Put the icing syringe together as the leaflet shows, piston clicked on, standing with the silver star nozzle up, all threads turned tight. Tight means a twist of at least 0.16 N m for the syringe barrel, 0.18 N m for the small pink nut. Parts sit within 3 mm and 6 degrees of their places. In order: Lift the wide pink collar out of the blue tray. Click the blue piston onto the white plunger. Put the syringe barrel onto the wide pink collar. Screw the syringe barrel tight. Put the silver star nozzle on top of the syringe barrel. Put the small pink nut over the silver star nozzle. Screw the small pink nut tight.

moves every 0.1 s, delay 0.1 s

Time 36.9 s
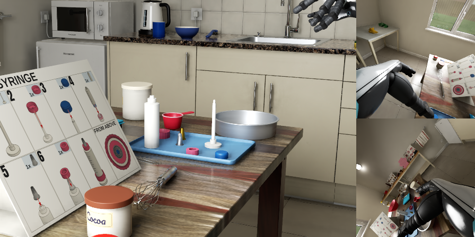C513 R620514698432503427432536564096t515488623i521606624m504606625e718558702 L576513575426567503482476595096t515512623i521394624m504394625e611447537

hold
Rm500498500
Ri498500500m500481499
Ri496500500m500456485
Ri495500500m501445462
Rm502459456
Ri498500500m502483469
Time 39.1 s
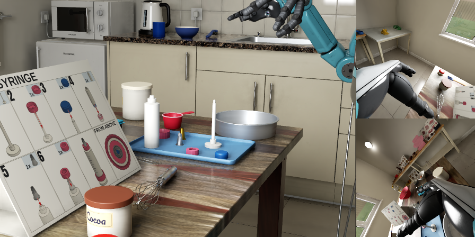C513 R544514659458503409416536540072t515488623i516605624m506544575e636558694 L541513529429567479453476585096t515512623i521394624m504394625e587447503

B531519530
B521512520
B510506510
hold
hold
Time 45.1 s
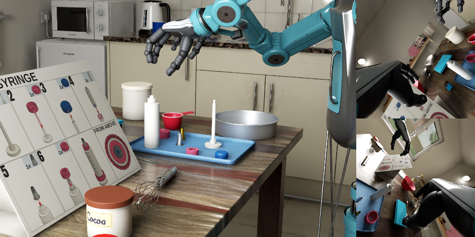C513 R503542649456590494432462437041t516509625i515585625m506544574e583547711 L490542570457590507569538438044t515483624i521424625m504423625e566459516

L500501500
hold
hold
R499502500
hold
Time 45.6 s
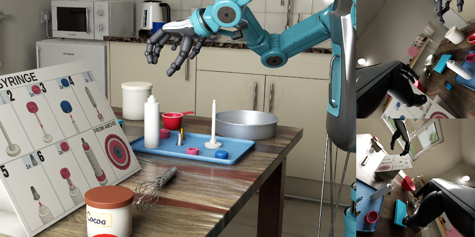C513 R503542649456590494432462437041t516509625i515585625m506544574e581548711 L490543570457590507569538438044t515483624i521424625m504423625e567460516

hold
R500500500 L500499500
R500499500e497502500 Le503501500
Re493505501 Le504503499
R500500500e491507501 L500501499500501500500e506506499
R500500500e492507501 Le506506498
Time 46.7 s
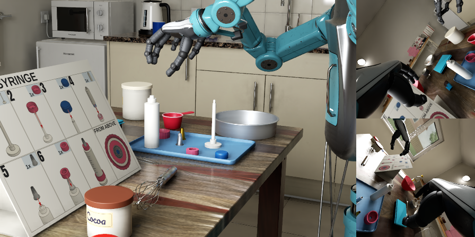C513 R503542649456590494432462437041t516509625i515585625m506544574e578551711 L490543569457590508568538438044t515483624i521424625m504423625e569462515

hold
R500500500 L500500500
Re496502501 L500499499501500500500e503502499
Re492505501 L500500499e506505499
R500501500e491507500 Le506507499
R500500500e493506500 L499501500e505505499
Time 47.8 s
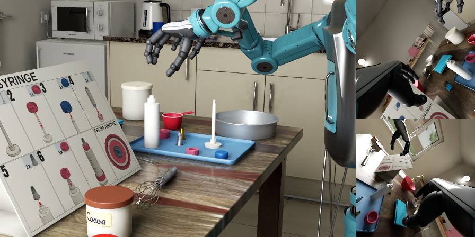C513 R503543649456590494432462437041t516509625i515585625m506544574e574554711 L490543569457590508568539438044t515483624i521424625m504423625e571464515

R500499500 L500499500
Re496502500 L500499499500501500500e503502499
Re493504500 Le505506498
R500501500e491507500 L500501499e506508498
R499500500e491506500 L500501500e506507499
R500501500e494504500 Le503505500
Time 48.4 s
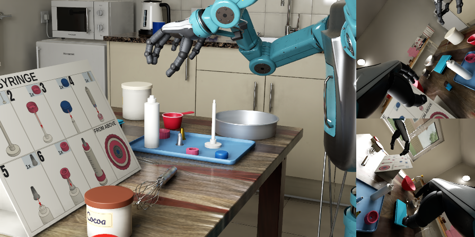C513 R503543649456590494432462437041t516509625i515585625m506544574e571556711 L490543569457590509568539437044t515483624i521424625m504423625e574467514

R500500500 L500500500
hold
hold
hold
R500500500 L500500500
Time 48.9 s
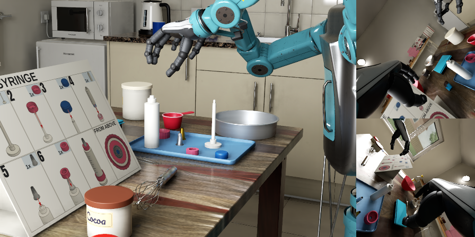C513 R503543649456590494432462437041t516509625i515585625m506544574e571556711 L490543569457590509568539437044t515483624i521424625m504423625e574467514

L500499500
Re494503499 L500499499501500500500e505505498
Re490506499 L500500499e507509498
Re488507499 L500502499e507510498
R499499500 L500500500500501500500e505507499
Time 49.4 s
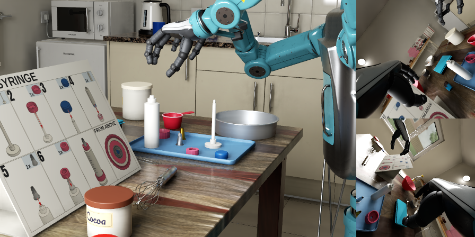C513 R503543649456590494432462437041t516509625i515585625m506544574e568558711 L490543568457590510568539438044t515483624i521424625m504423625e576470514

Le502504500
hold
hold
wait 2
L501500497
L503500492501500499500
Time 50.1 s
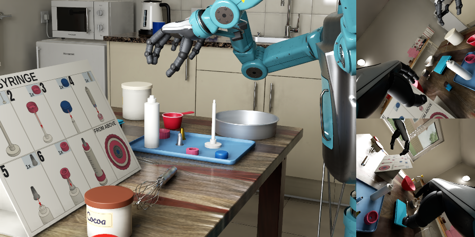C513 R503543649456590494432462437041t516509625i515585625m506544574e567559711 L490543568457590510567539437044t515483624i521424625m504423625e577471513

L506499487503500498500
L509499482504499497500
L512501477504499496500
L515504475505500495500
L519508474506500494500
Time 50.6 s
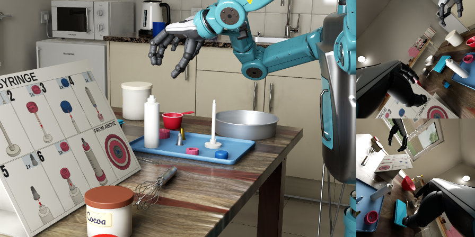C513 R503543649456590494432462437041t516509625i515585625m506544574e567559711 L494543560461591515569539440044t515483624i521424625m504423625e584477501

L522513475506501493500e522530465
L523519478505501492500e520538464
L523526482505501490500e517545465
R500500500 L523531489504502490500e512550469
L522534497503503490500e506555473
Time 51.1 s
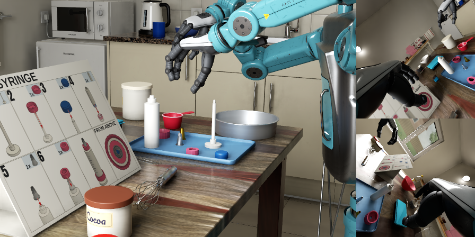C513 R503543649456590494432462437041t516509625i515585625m506544574e567559711 L506552549474593525574536443044t515483624i521424625m504423625e594498484

L519535506502504491500e499559478
L514535514500504492500e488560486
L508533522498504494500e482559491
Re500499500 L504529529497504497500e474557499
L499523534495504500500
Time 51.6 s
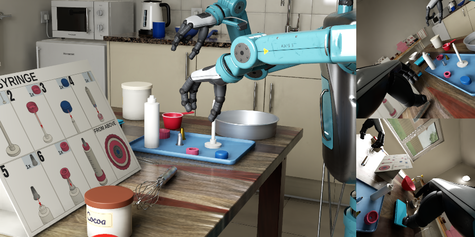C513 R503543649456590494432462437041t516509625i515585625m506544574e567559711 L515570555489596527574526438044t515483624i521424625m504423625e587528477

L495516538494503502500
L493509539495501505500e461538518
L491501539495500508500e461527520
L490495539496500509500e461518523
L490491537497499510500e463513524
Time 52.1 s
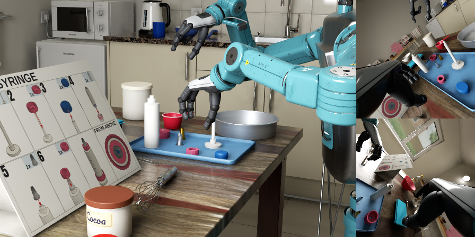C513 R503543649456590494432462437041t516509625i515585625m506544574e567559711 L511576575483597519570526433044t515483624i521424625m504423625e567546486

L492487534498499510500e468510523
L494486530499499510500e472505522
L495486525499499509500e477502519
L497488519500499507500e483500515
L498491513500499505500e489500510
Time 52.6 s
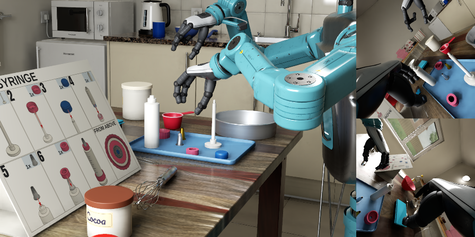C513 R503543649456590494432462437041t516509625i515585625m506544574e567559711 L508570589468593516567534434044t515483624i521424625m504423625e555549496

L499496507500500503500e494500506
Le498500501
L500500500
hold
hold
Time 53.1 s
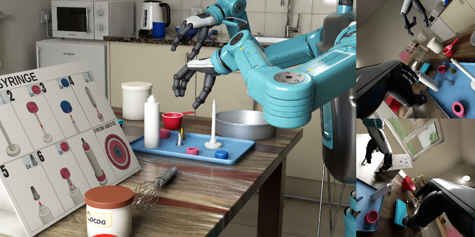C513 R503543649456590494432462437041t516509625i515585625m506544574e567559711 L507567593463592516565538434044t515483624i521424625m504423625e552548498

R496510499500500499500
R490521497499499496500
R484532496495498488500
R480538496491497480500
R476543496487496473500
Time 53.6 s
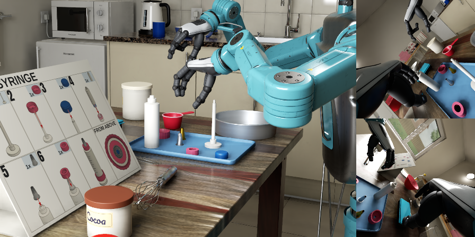C513 R500550648463593491430466437041t516509625i515585625m506544574e567562710 L507567593463592516565538434044t515483624i521424625m504423625e552548498

R475545496485495468500
R476542496484495468500
R478540497485496470500
R480537497488497475500
R482535497491498480500
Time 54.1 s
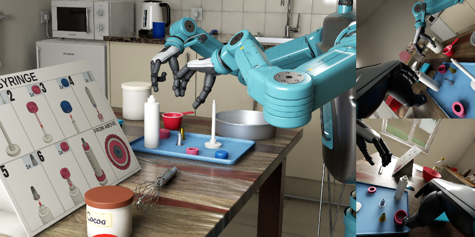C513 R489574645520591463423491437041t516509625i515585625m506544574e559560695 L507567593463592516565538434044t515483624i521424625m504423625e552548498

R484532497493498485500
R487528498495499490500
R490524498497500495500
R493516499
hold
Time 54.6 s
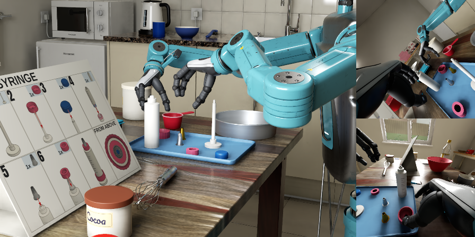C513 R483588643539580454424500435041t516509625i515585625m506544574e552551683 L507567593463592516565538434044t515483624i521424625m504423625e552548498

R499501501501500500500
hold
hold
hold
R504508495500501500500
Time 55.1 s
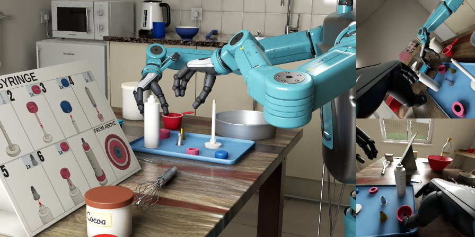C513 R483589643539580455424500435041t516509625i515585625m506544574e551550682 L507567593463592516565538434044t515483624i521424625m504423625e552548498

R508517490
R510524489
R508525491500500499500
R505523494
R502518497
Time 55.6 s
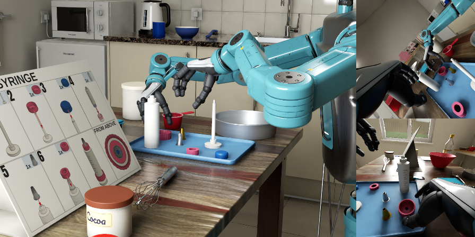C513 R486598639539580455424501435041t516509625i515585625m506544574e555561683 L507567593463592516565538434044t515483624i521424625m504423625e552548498

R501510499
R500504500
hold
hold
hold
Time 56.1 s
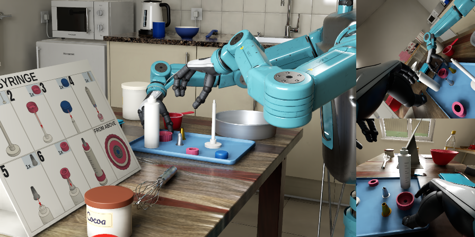C513 R486602638539580454424501435041t516509625i515585625m506544574e555561682 L507567593463592516565538434044t515483624i521424625m504423625e552548498

R501492496
R503485492
R505489485499500501500
R506499481
R504509485
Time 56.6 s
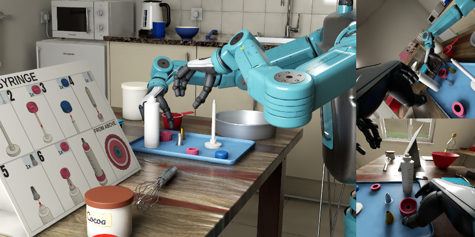C513 R488598633539580454424500435041t516509625i515585625m506544574e557564682 L507567593463592516565538434044t515483624i521424625m504423625e552548498

R501513494
R500510499
hold
hold
hold
Rt499506500i500493500
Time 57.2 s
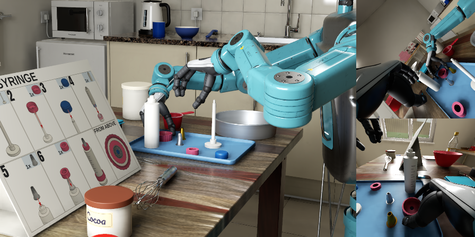C513 R488602631539580454424499435041t516509625i515585625m506544574e557565681 L507567593463592516565538434044t515483624i521424625m504423625e552548498

Rt499511500i500488500
Rt500505500i501495500
Rt500499500i500499500
Rt501504499i501493499m500500499
Rt501513498i501485498m500500497
Rt502520497i502480497
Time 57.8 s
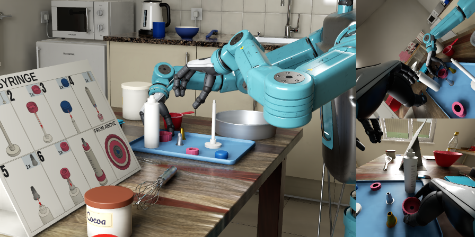C513 R488602631539580454424500435031t515514624i515577625m506544573e557565681 L507567593463592516565538434044t515483624i521424625m504423625e552548498

Rt501519497i502482497m500500497
Rt501521496i502480496m500500497
Rm500500497e499497503
Rm500500497e498494508
Re498492510
